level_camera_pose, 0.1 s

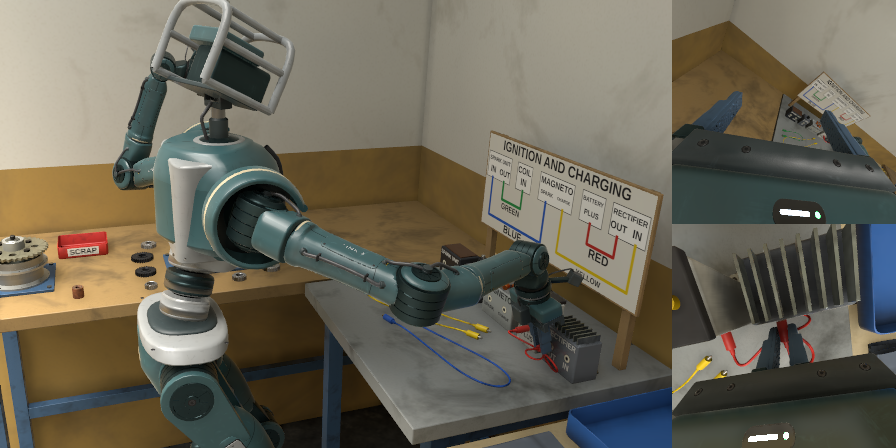R 437 679 1200, 29 95 11, 34 1 -94, 13. L -231 269 1758, 92 29 28, 38 -41 -83, 110. Base. Camera 732, 1 34 94, 100 -3 0
R609670550529595511534501406013 L442567689592529528538459417110 B500500500

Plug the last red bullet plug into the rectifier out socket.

R613670551531595512534501406000 L443567690592529528538459417110
